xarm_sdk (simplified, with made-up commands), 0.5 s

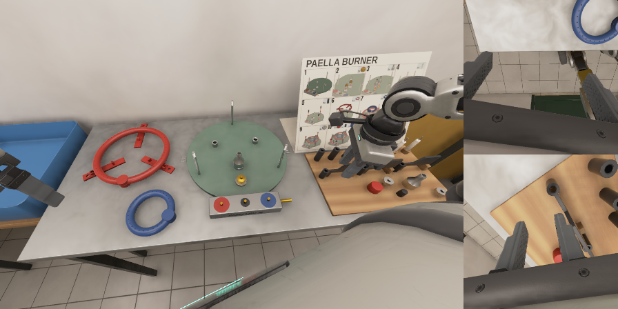R 240 -409 955, 0 0 -100, 81 -59 0, 33. L 366 255 1066, 0 0 -100, -50 -87 0, 110. Base. Head -22 52. Camera 110 -28 1340, 58 -23 -78, -37 -93 0
right.set_servo_cartesian([239.8, -408.7, 955.5, 180.0, -0.4, 54.0])
right.set_gripper_position(258)
left.set_servo_cartesian([366.4, 254.8, 1065.5, -180.0, 0.0, -30.1])
left.set_gripper_position(850)
base.move(0.0, 0.0, 0.0)
head.move(-21.9, 51.5)

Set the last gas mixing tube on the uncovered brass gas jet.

right.set_servo_cartesian([186.9, -547.7, 950.7, 180.0, -0.2, 54.1])
left.set_servo_cartesian([366.2, 254.5, 1065.7, -179.9, -0.1, -30.1])
base.move(0.0, -0.1, 0.0)
